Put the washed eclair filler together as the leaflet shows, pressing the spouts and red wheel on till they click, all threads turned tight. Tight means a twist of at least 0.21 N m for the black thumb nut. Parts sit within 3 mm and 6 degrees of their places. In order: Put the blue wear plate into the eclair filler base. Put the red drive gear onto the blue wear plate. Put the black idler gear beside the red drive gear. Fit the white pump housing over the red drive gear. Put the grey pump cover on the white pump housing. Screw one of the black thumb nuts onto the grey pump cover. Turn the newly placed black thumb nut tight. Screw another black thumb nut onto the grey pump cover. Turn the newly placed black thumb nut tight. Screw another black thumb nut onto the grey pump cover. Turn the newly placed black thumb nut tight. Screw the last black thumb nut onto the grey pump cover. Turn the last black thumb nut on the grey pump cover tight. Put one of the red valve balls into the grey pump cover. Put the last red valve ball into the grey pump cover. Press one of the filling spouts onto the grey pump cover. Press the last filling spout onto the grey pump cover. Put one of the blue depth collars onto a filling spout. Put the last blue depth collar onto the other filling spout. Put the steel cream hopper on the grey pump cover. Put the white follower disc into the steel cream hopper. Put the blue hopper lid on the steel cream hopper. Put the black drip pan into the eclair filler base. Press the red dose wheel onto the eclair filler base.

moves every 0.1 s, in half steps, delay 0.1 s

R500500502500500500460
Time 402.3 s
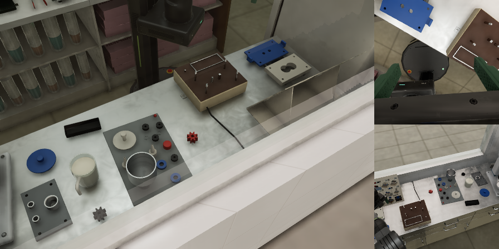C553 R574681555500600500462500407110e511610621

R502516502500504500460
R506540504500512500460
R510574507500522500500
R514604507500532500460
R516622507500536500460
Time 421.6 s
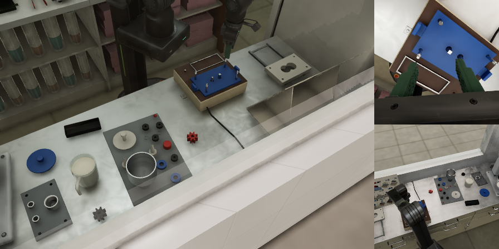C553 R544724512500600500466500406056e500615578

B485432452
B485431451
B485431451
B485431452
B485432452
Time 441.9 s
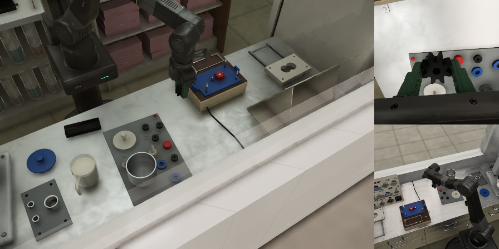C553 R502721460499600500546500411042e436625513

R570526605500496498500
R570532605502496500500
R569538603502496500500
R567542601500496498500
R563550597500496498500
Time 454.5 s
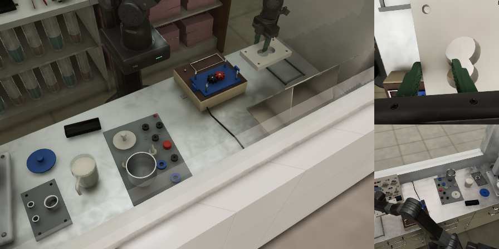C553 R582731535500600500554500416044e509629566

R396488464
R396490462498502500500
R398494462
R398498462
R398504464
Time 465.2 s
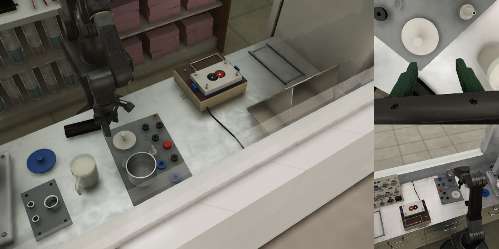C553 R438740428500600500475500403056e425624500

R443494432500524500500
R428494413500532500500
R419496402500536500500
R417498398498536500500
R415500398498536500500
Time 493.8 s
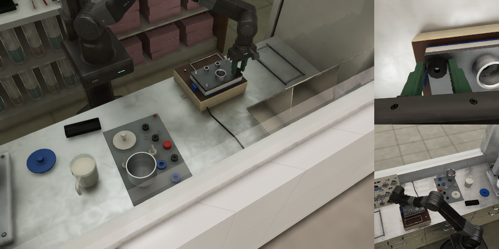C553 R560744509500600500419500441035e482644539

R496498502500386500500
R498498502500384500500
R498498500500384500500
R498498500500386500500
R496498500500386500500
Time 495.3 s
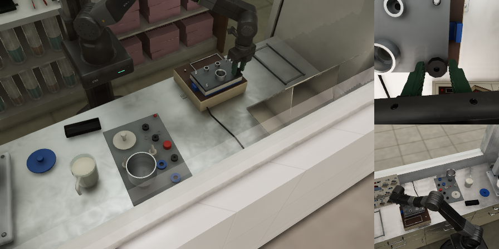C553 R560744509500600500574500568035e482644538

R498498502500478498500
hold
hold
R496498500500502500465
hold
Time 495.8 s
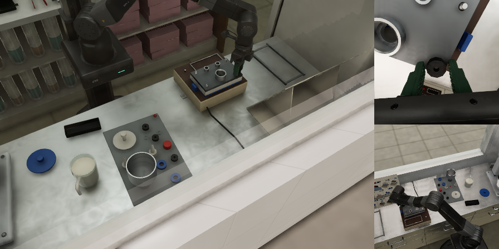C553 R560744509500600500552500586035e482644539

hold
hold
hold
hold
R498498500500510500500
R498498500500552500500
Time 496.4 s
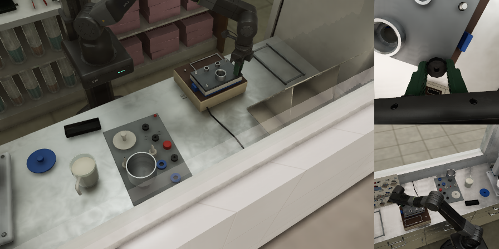C553 R560744509500600500553500585027e482644538

R498498500498594500500
R498498500498612500500
R498498500500616500500
R498498500500616500500
R498498500500616500500
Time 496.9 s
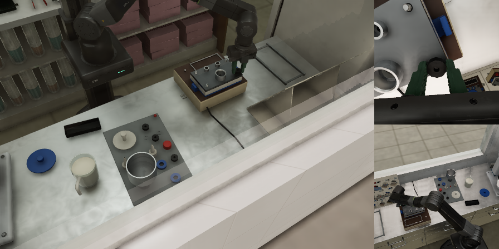C553 R560744509500600500598500521027e482644539

R498498500500616500500
R498498500500614500500
R498498500500614500500
R498498500500616500500
R498498500500616500500
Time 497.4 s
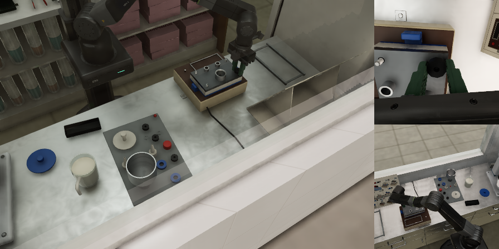C553 R559744509500600500555500417027e481644539

R498498500500616500500
R498498500500616500500
R498498500500614500500
R498498500500614500500
R498498500500616500500
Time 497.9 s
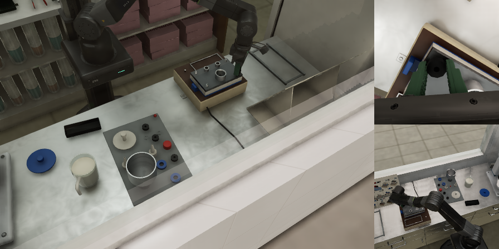C553 R559744509500600500452500412027e482644539

R498498500500616500500
R498498500498616500500
R498498500498616500500
R498498500500616500500
R498498498500614500500
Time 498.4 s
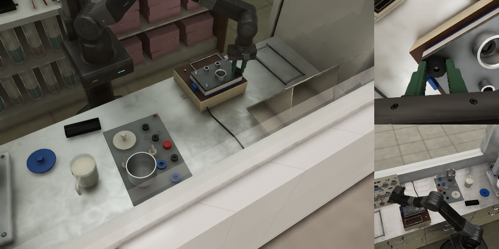C553 R560744510499600500400499502027e482644539

R498498498498614500500
R498498498498616500500
R498498500500616500500
R498498500500616498500
R498498500498604500500
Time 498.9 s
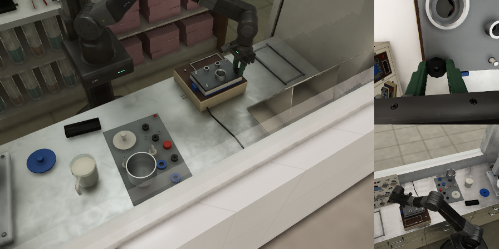C553 R560744509500600500456499590027e482644539

R498498500498562500500
hold
hold
R496498500500500500510
R496498500500500500508
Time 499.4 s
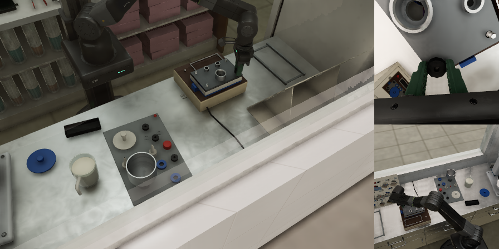C553 R560744509500600500492500600027e482644539

hold
hold
hold
R498498500500470500500
R498498500500424500500
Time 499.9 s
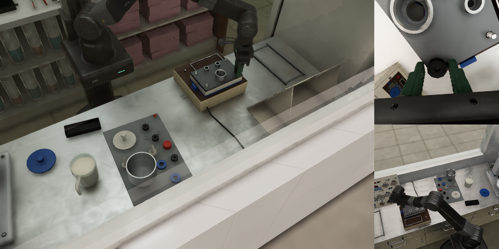C553 R560744509499600500490500599035e482644538

R498498502500394498500
R498498502500386498500
R496498502500386500500
R496498500500384500500
R498498500500384500500
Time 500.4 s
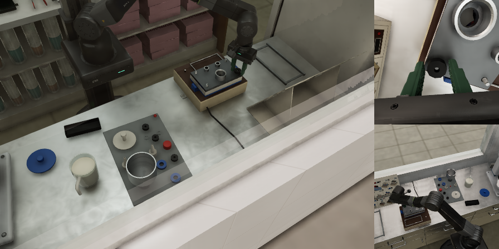C553 R560744509500600500411500545035e482644539

R498498500500386500500
R496498502500386500500
R496498500500384500500
R498496500500384500500
R498498500500386500500
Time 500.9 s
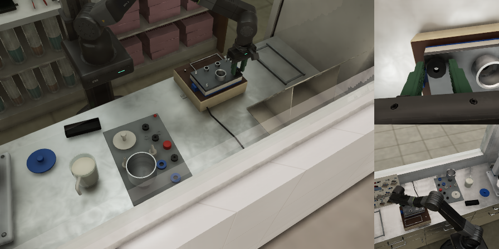C553 R560744509500600500419500442035e482644539

R498498502500386500500
R496498500500384500500
R498498500500384500500
R498498500500386500500
R498498502500386500500
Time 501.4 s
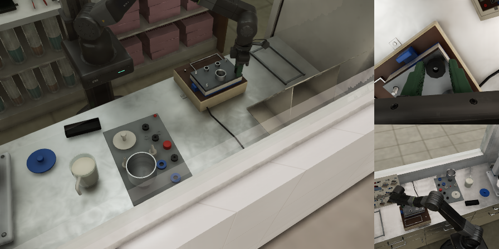C553 R560744509500600500513500401035e482644538

R496498502500384500500
R498498500500384500500
R498498500500386500500
R498498500500386500500
R496498502500384500500
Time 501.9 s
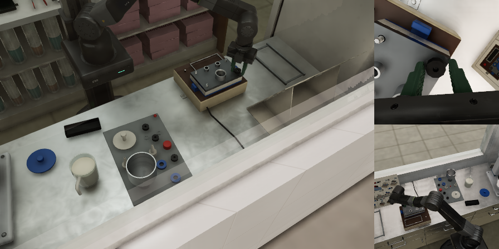C553 R560744509500600500594500465035e482644538

R496498502500384500500
R498496500500384500500
R498496500500386500500
R498498500500386498500
R498498502500414498500
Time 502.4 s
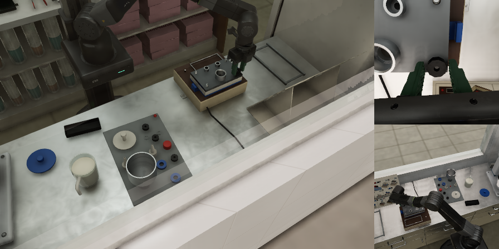C553 R560744509499600500574501567035e482644539

R496498502500462500500
R496498502500492500500
R498498500
R498498500500500500465
hold
hold
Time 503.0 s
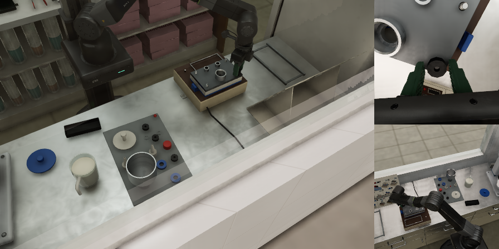C553 R560744509500600500552500585035e482644539

hold
hold
R496498500500530500500
R496498500500578500500
R496498500500606500500
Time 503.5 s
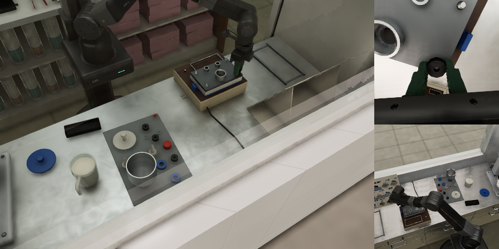C553 R560744509500600500560500580026e482644539

R498498502500614500500
R498498502500616500500
R498498502500616500500
R498498502500614500500
R498498502500614500500
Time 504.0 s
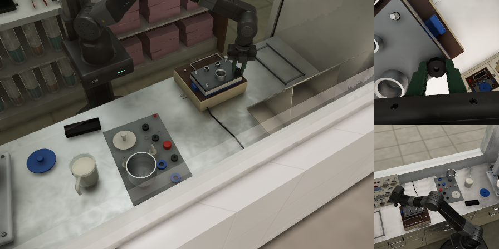C553 R560744509500600500599500488026e482644538

R500498502500616500500
R500498502500616500500
R500498500500614500500
R500498500500614500500
R502498500500616500500
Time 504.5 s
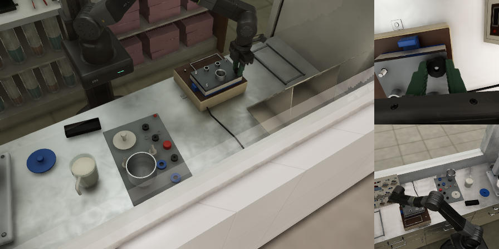C553 R559744509500600500546500411026e482644538

R502498500500616500500
R502498500500614500500
R502498498500614500500
R502498498500616500500
R502498498500616500500
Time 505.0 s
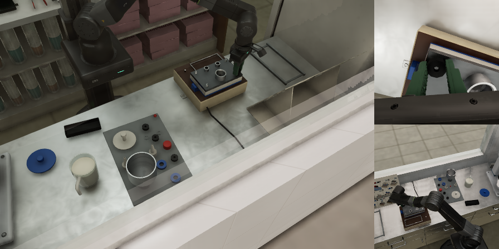C553 R559744510500600501434500425026e482644538

R500498498500614500500
R500498498498614500500
R500498496498616500500
R500498496500616500500
R498498496500616500500
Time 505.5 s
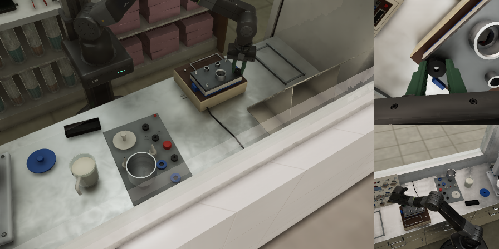C553 R560744510500600500401500512026e482644539

R498498498500616500500
R498498498500614500500
R498498498500614500500
R496498498500586500500
R496498498500538500500
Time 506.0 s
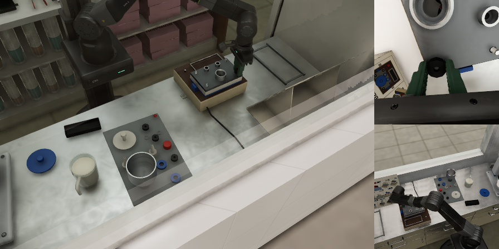C553 R560744509500600500475500597026e482644539

hold
hold
R496498498500500500510
R496498498500500500509
hold
hold
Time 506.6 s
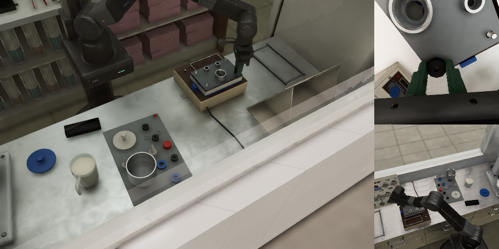C553 R560744509500600500492500600027e482644539

R498498502500488500500
R498498502500446500500
R498498502500406500500
R498498500500388500500
R498498500500384500500
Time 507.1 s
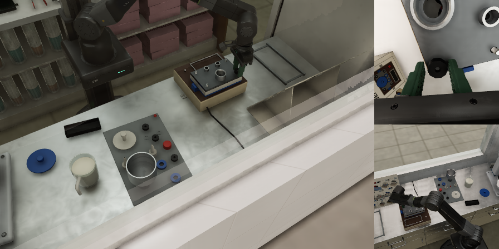C553 R560744509500600500456500590035e482644538

R498498500500384500500
R498498502500386498500
R498498502500386498500
R498498500500384500500
R498498500500384500500
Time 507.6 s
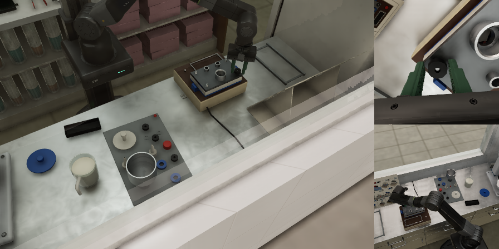C553 R560744509501600500400501503035e482644538

R498498502500386500500
R496498502500386500500
R496498502500384500500
R498498500500384500500
R498498500500386500500
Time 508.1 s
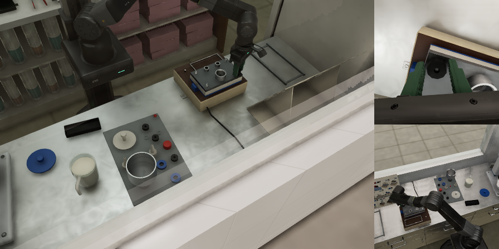C553 R560744509500600501451501413035e482644538

R496498500500386500500
R496496502500384498500
R498496502500384498500
R498498500498386500500
R498500500498386500500
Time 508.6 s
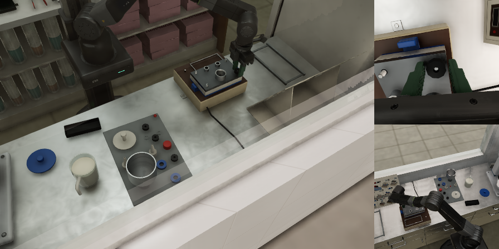C553 R560744509500600501545501411035e482644538

R496498502500384500500
R496498500500384500500
R498498500500386498500
R498498500500386498500
R498496500500384500500
